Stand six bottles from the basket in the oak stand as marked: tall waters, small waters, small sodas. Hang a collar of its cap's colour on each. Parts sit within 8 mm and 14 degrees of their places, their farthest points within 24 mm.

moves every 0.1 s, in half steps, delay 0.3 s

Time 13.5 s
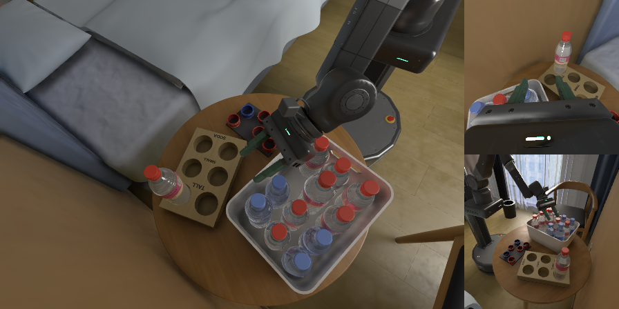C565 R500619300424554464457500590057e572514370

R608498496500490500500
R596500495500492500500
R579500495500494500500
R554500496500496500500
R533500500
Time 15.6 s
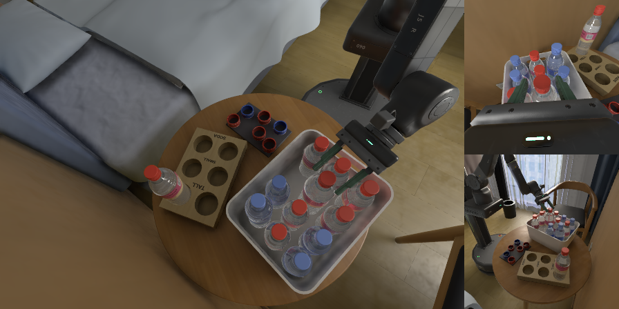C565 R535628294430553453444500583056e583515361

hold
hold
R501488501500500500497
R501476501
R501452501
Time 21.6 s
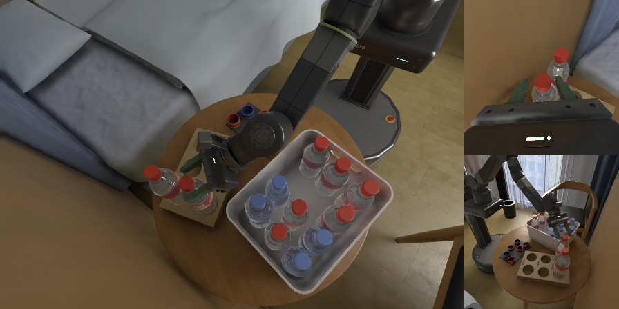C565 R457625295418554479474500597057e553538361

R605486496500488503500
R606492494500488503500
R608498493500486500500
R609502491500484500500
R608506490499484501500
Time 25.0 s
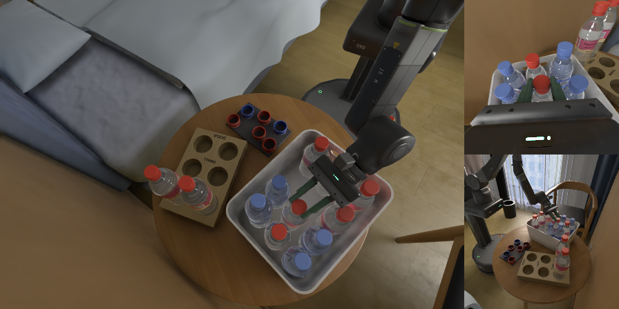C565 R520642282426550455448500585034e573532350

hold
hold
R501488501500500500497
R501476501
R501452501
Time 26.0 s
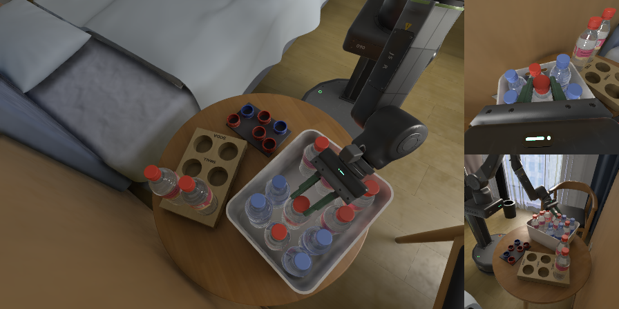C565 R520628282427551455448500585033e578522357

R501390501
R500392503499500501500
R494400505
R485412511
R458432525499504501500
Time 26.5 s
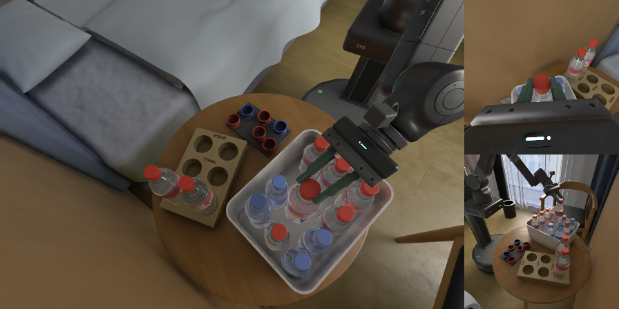C565 R520601282427551455448500585033e586509368

R431450540499508501500
R410468550500514500500
R407478553501516501500
R406486554500518503500
R406488554499520501500
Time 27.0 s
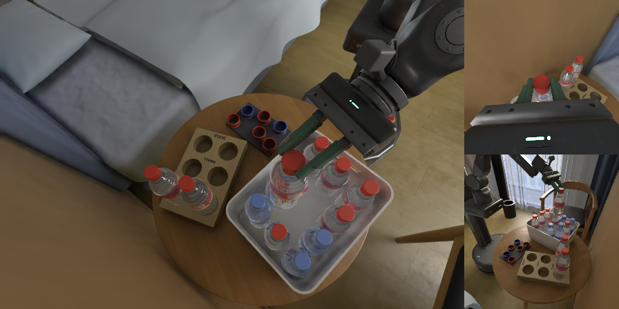C565 R508582288425550458451501587033e589502378

R404492556500520500500
R407496556500520500500
R407504556499520501500
R407510553500518503500
R410522550501518501500
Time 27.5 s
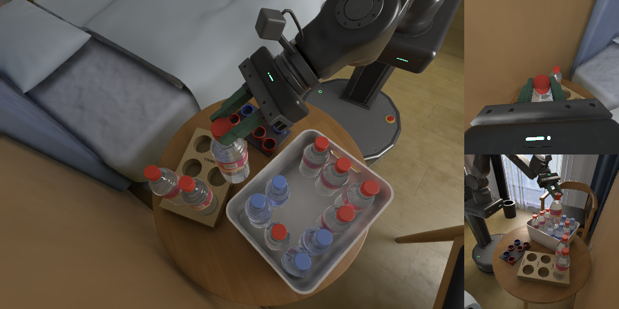C565 R478580305418551473469500595033e578505380

R416534551500518500500
R425550545499514501500
R432564541499512501500
R444578533500510500500
R457586527501506501500
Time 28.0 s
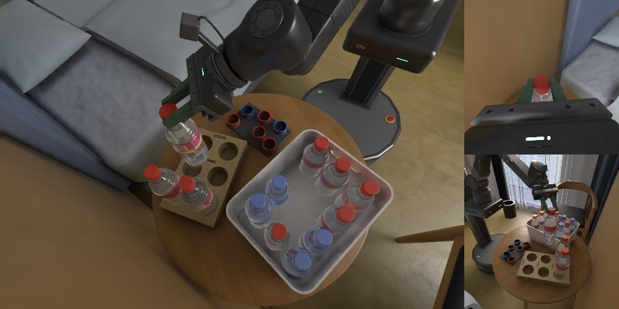C565 R456587317415551486484500599033e566512378

R470592520
R480596513499502501500
R490588507
R497572506
R501548504
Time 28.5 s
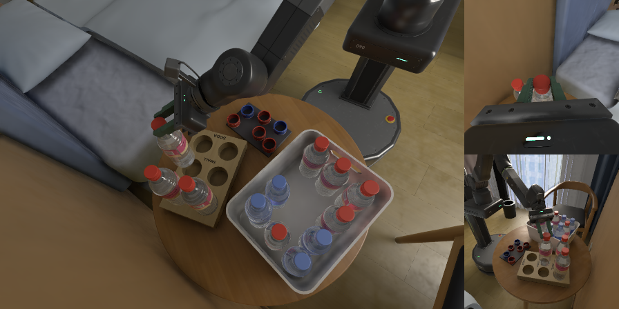C565 R442614325414550492491500600033e548529375

R501528501
R503510500
hold
hold
hold
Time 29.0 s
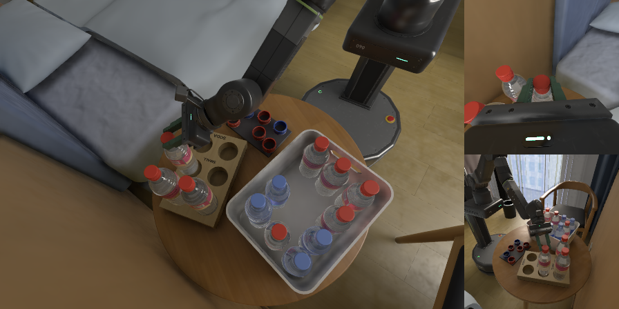C565 R441628325414550492491500600033e542537374

hold
hold
R504494499
hold
hold
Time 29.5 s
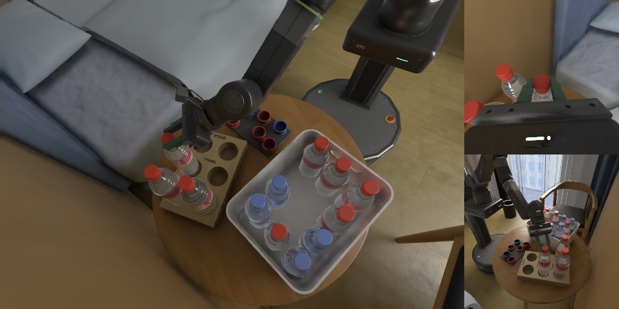C565 R441628325414550492491500600033e542536374

hold
R504504502
R506512503
R504518502
R503520500500500500500
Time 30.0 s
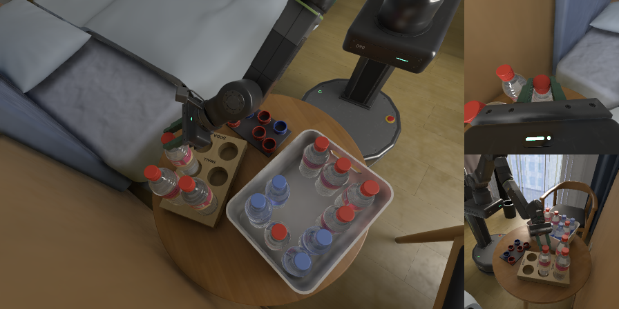C565 R441628325414550492491500600033e542537374

R503522500
R503522500
R503526500
R503530500
R503526500
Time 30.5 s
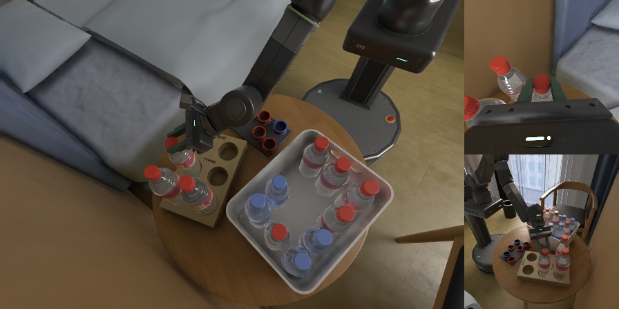C565 R441634325414551492491500600033e541540373

R503514500500500500523
R503506500
hold
hold
hold
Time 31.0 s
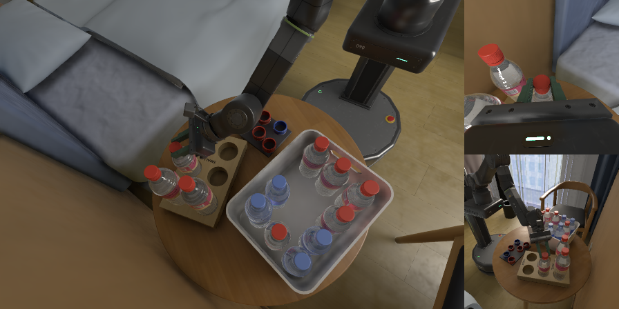C565 R441641325414551492491500600033e538545372

hold
hold
hold
hold
R510486502
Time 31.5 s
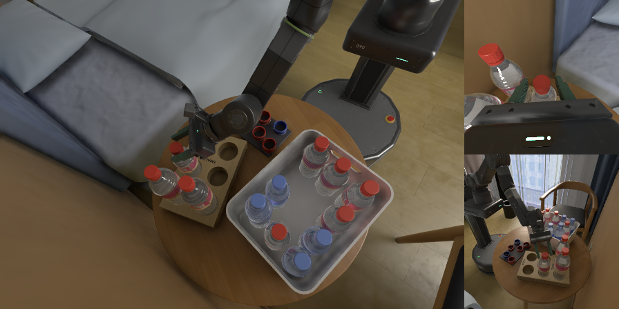C565 R441641325414551492491500600056e538545372

R520474501
R541460495
R559452484500498500500
R576456468500494500500
R587466452500490500500
R590476444501488501500
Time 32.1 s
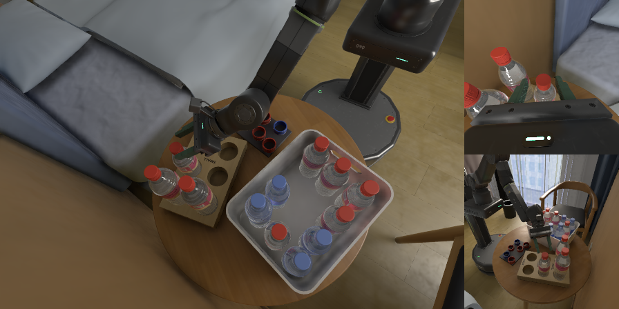C565 R449633323414551491490500599056e544537372

R589484440500484500500
R589488437500482500500
R589492434500480500500
R588496433500480500500
R586498434500480500500
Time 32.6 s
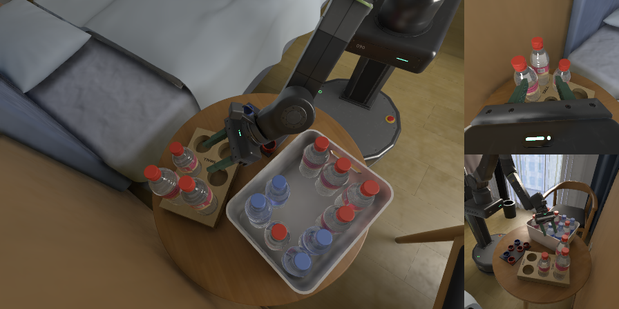C565 R471628310416551482479500598056e555529367

R586500431499480501500
R586500431500480500500
R583504431500480500500
R581506431500482500500
R566512436500486500500
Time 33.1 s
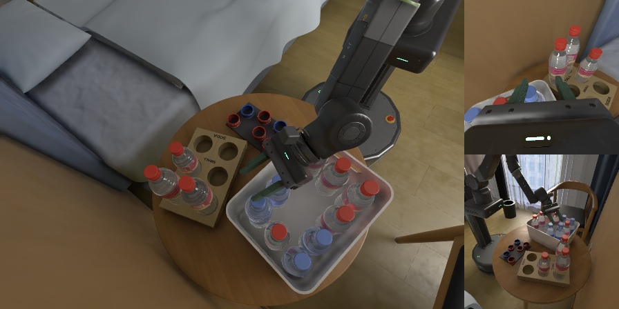C565 R497627289421550465459500591056e568526359

R550516445500490500500
R530518464
R511514479
R502508493
hold
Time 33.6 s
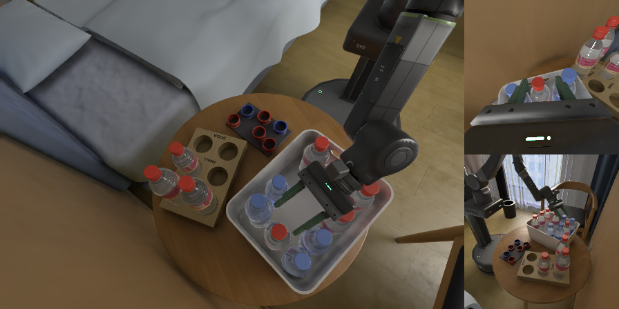C565 R513631273425550456449499586056e575530351

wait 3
R499498501
R497500503
hold
R500498503
hold
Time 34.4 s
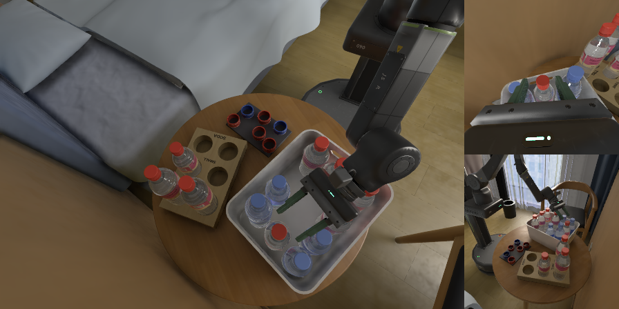C565 R513632271426550456449499586056e575531350

hold
R496508498
R489518494
R481532491
R478538491499500499500
R481530491
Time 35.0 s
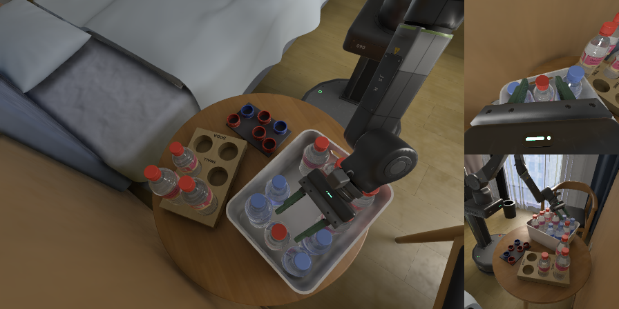C565 R512634271426550456449499586056e574532350

R489518494499500501475
R496508498
hold
hold
R501498501
